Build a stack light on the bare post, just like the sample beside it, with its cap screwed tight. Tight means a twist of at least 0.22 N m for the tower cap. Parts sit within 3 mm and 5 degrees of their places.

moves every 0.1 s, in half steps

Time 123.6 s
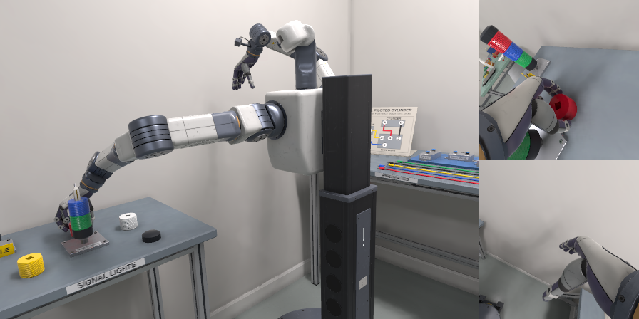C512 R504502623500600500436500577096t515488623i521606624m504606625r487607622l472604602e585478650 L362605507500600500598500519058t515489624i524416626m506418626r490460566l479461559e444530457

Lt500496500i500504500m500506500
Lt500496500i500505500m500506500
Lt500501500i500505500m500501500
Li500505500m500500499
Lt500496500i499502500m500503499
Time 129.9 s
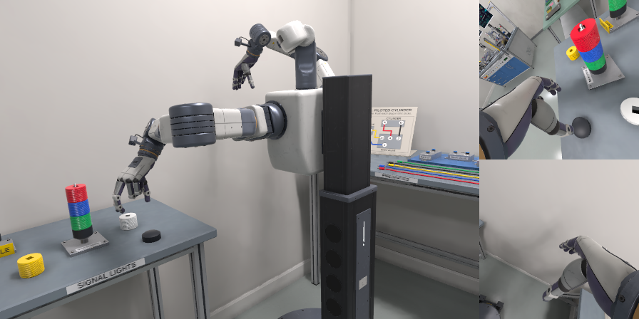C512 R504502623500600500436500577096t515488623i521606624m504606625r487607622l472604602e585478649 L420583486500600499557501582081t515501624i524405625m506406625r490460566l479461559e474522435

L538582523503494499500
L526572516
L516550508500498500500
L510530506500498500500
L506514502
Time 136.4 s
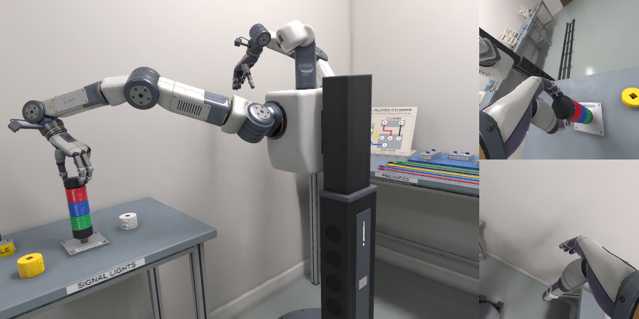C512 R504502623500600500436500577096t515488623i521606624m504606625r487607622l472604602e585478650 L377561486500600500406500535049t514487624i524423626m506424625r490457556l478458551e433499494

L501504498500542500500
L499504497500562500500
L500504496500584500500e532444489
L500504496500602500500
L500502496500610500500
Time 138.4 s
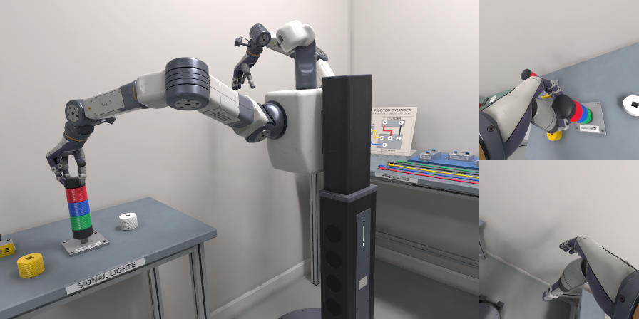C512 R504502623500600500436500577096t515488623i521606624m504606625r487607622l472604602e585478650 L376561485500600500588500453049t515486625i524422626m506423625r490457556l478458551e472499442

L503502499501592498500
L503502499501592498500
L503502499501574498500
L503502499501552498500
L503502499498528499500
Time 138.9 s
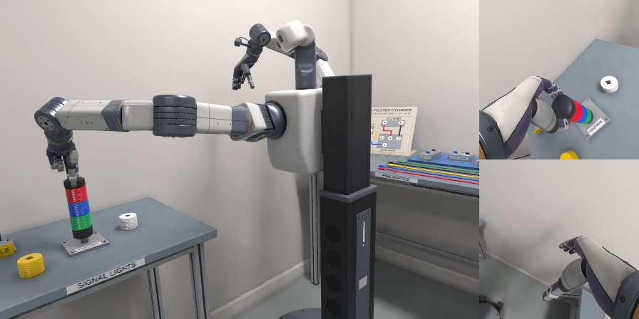C512 R504502623500600500436500577096t515488623i521606624m504606625r487607622l472604602e585478650 L376561485499600501544501410049t514486625i524422626m506423625r490457556l478458551e464516442

hold
hold
L503500497501496498500t501485498i500510499m500508499
L503500497501492498500t500493499i500504499m500504499
L503500497501486498500t500501500i500499500m500499500
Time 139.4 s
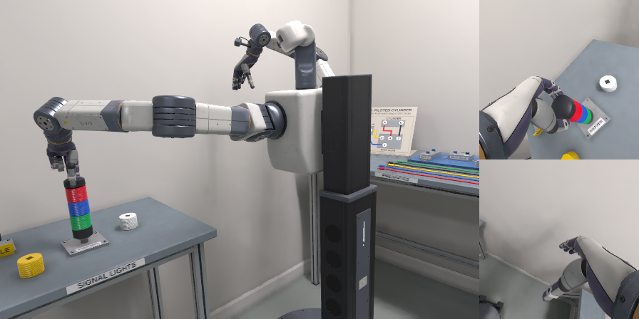C512 R504502623500600500436500577096t515488623i521606624m504606625r487607622l472604602e585478650 L377561486499600500545501410050t513487624i524421625m506422626r490457556l478458551e463517442

L503500497499474497500t501503500i499497500m500498500
L501500496499444497500t501504500i499496500m500496500
L501498496501416498500t501506500i500493500m500493500r500501502l500501501
L501498498502406501500t501504500i500495500r500502506l501502505e544414502
L502498501500410500500t501502500m500497500r500501504l500501504
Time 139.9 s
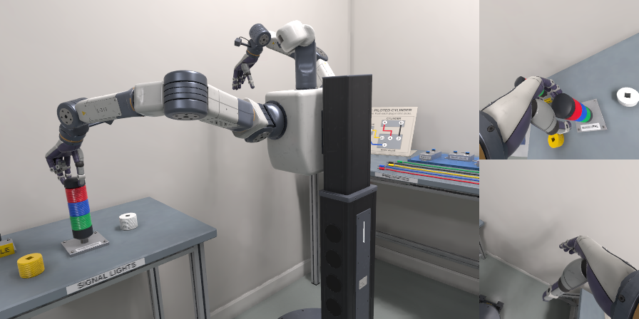C512 R504502623500600500436500577096t515488623i521606624m504606625r487607622l472604602e585478649 L377561485500600500587500450064t515493624i524414626m506414626r490459560l478460554e471505440

L499498502500418500500r500503504l500500504
L499498504500420500500r500502504l501501504
L497500501501420503500
L499500502501418503500l501501503
L500500500502410501500r500499502e467434579
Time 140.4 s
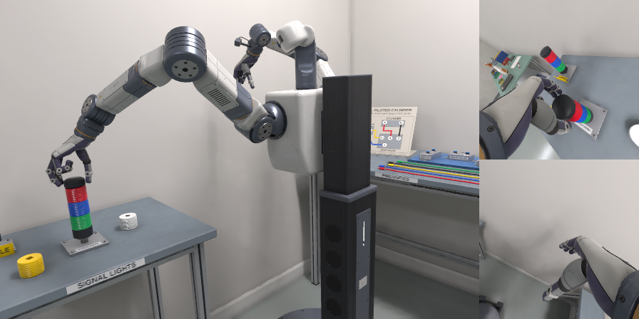C512 R504502623500600500436500577096t515488623i521606624m504606625r487607622l472604602e585478649 L377561485500600500598500518064t515493624i524414626m506414626r490461564l479461559e471482453

L500500500500398500500
L498500499500390500500
L498500499500384500500e436488582
L500502500502382501500
L501500498500382500500e430514580
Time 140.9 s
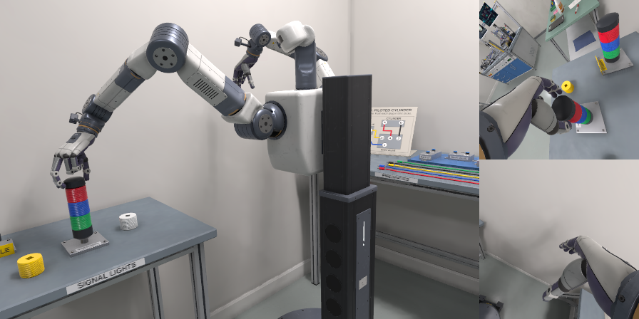C512 R504502623500600500436500577096t515488623i521606624m504606625r487607622l472604602e585478649 L377561485499600500540500591064t515493624i524414626m506414626r490460566l479461559e457475474

L503500499501380498500
L502500501501382498500
L502502501503382499500e436550561
L500502500503382499500
L502500501503382499500
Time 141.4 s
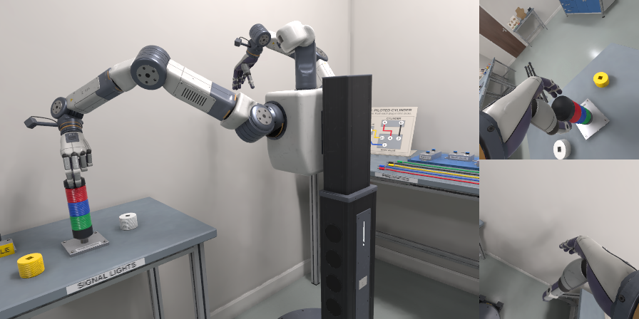C512 R504502623500600500436500577096t515488623i521606624m504606625r487607622l472604602e585478649 L377561485500600500443500582064t515493624i524414626m506414626r490460566l479461560e441485491

L502502501503384499500
L500500500502404501500
L501500498500430500500
L500498500500462500500
L502500501
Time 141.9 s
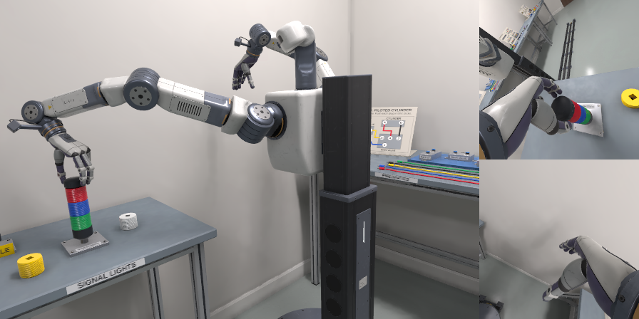C512 R504502623500600500436500577096t515488623i521606624m504606625r487607622l472604602e585478649 L377561485500600499405500532064t515493624i524414626m506414626r490460566l479461560e433499494

L500500500502498501500
hold
hold
hold
L500500500500502500500t500498500i500501500m500503500
L500500500500504500500t500495500i500504500m500505500
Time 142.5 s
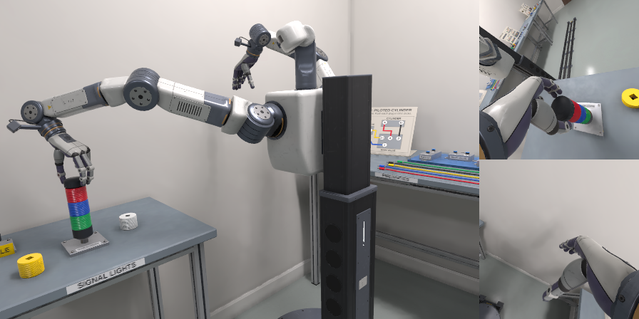C512 R504502623500600500436500577096t515488623i521606624m504606625r487607622l472604602e585478649 L377561485500600500405500532063t515492624i524414626m506415626r490460566l479461560e433500493

L500500500500506500500m500505500
L500500500500506500500t500495500i500504500m500505500
L500500500500506500500t500501500i500505500m500505500
L502500501500508500500t500501500m500505500
L502500501500512500500i500505500m500506500
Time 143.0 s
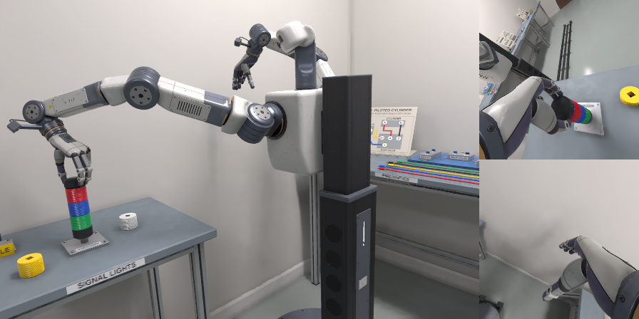C512 R504502623500600500436500577096t515488623i521606624m504606625r487607622l472604602e585478649 L377561485500600500407500537054t515490624i524421626m506422626r490460566l479461560e433499493

L500500500500516500500i500505500m500500499
L498500499498528499500i500506500e508480507
L498500499500544500500i500501500m500501500
L500498500500572500500t500492499i500503499m500505499l500500499
L500500500500596500500t500485499i499507499m500508499r500500497l500500497
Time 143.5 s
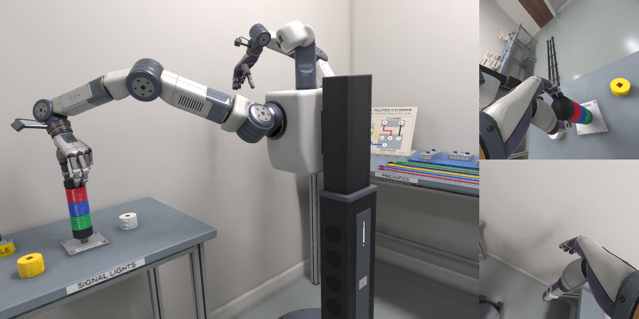C512 R504502623500600500436500577096t515488623i521606624m504606625r487607622l472604602e585478649 L377561485500600500425500566051t515490624i524424626m506424625r490460566l479461559e437492493

L500498500500608500500t500481498i499510498m500510498l501500497e549434472
L500498500500612500500t500482498r500500497
L500498500499610502500t500481498i499511498m500510498r500500497l501499498
L499498502499610502500l501500498e562456440
L499498502500612500500r500500497l500500498
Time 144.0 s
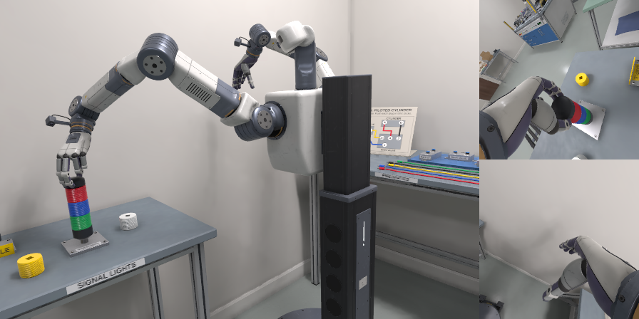C512 R503502623500600500436500577096t515488623i521606624m504606625r487607622l472604602e585478649 L377561485500600500511500599048t516489624i524425625m506425625r490460561l479460555e450478481

L502498501500610500500i499510498r500499497l500500498e566478429
L502498501500610500500
L504498501500610500500m500510497r500499498l500499498e567502421
L504498501502608501500
L504498500502606501500t498482497r500499498
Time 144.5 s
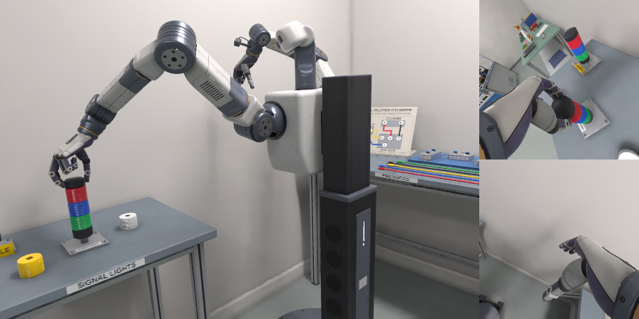C512 R503502623500600500436500577096t515488623i521606624m504606625r487607622l472604602e585478649 L376561485501600500588499548048t517488625i524424625m506424626r490459558l479460552e466477462

L504498500501596503500
L503498499499588502500t497484498i499512498r499499499l500499499
L503498497500580500500
L503498497501578498500
L504498495501578498500t499484498m500512497r500499499
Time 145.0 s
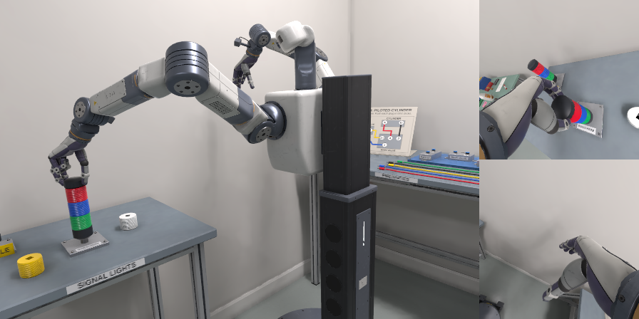C512 R503502623500600500436500577096t515488623i521606624m504606625r487607622l472604602e586478649 L376561486500600500596500473048t515487624i524424625m506424626r490458556l478459551e473493445

L503498497500582500500
L503498497500588500500
L504498495501590498500
L502498494501578498500
L502498494501558498500
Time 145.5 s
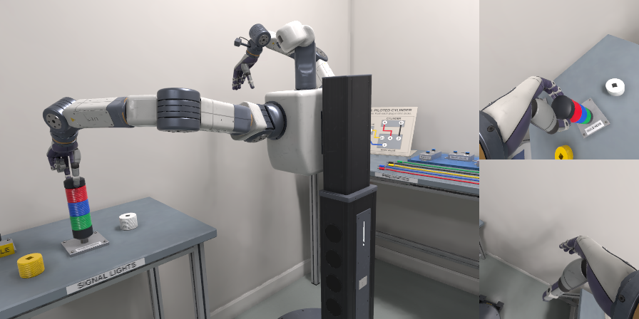C512 R503502623500600500436500577096t515488623i521606624m504606625r487607622l472604602e585478649 L377561486499600500554500416048t515487624i524424625m507424626r490457556l478459551e466514441

L502498494501530498500
hold
hold
L502498494501500498500
hold
hold
